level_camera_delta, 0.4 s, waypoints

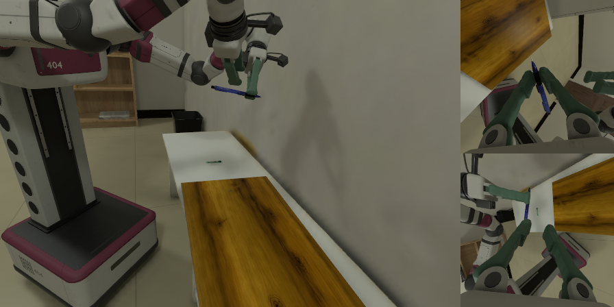R 19 65 576, 19 71 68, -16 70 -69, 24. L 69 128 686, -8 73 -68, 11 -67 -73, 9. Camera 510, 3 43 90, 100 -7 0

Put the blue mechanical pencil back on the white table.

R504476412497518495500 L487553580514445540491
